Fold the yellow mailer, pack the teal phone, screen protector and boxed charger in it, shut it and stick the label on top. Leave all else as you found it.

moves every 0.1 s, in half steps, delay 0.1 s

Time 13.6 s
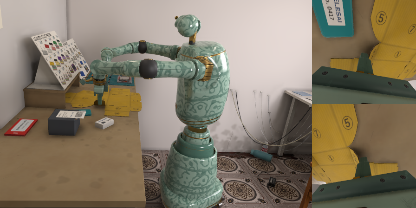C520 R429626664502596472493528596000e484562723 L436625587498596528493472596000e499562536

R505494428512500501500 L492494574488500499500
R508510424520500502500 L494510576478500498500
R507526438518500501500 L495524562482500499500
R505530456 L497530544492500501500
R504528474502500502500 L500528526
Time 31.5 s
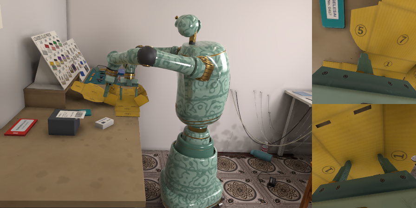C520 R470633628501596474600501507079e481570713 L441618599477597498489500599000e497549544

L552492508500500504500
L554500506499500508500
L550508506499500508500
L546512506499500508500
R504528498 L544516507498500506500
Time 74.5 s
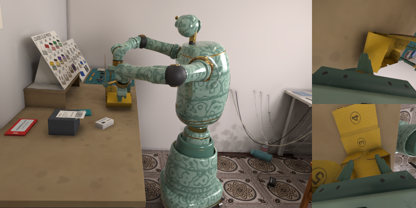C520 R450617649499600499598501517064e482551713 L463616580488585552486447584000e526560508

L498502500500500500540
L498502500500500500540
L498500500500500500522
L498500502
hold
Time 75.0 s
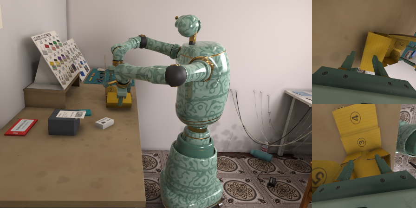C520 R450617649499600500598501517064e482551713 L463616580487585552486447583051e527560508

L498504504500500502500
L492514521505494508500
L487524539511490517500
L487518539507488519500
L488504531501486518500e496496504
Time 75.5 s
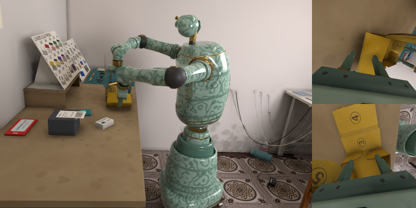C520 R450617649499600500598501517064e482551713 L462619585480581554486443581051e526563508

L486490531497486518500
L485482535493488517500
L485480537489490515500
L483482539485490513500
L483496539481492511500
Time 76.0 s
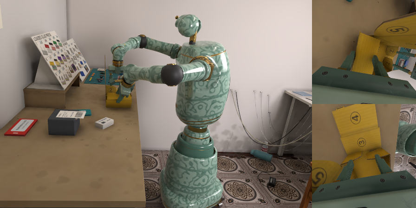C520 R450617649499600500598501517064e482551713 L458616594460579547486444582052e522560511

L483510535477492510500
L482522523471492510500
L483528509465494509500
L484530501463494511500
L484530499463494511500e455474563
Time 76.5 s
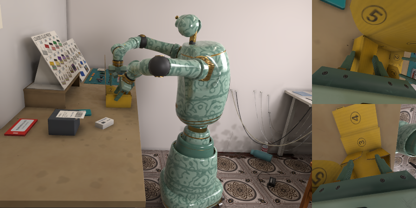C520 R450617649499600500598501517064e482551713 L454619601449583523485465592052e509554523

L486528495463496509500
L489524489465498505500
L491520485472498504500
L493516481478498502500
L497510488486500499500
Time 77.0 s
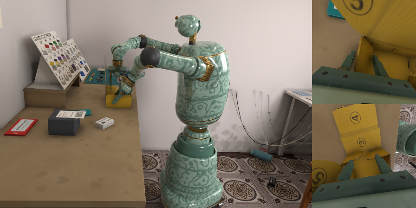C520 R450617649500600499598501517064e482551713 L451625599442581495483494598052e499549539

hold
hold
L498502500500500500500
hold
R502520502 L500502498500500500460
R502514502 L501502492500500500460
